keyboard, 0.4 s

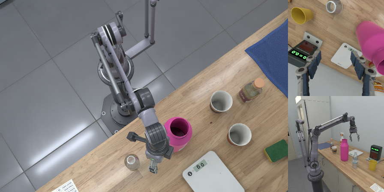R 40 1130 103, 7 98 -20, 42 15 89, 70. Camera 2341, -1 96 28, 100 1 0

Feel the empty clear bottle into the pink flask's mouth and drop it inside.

> a36 f18 w31 k21 q37 j11
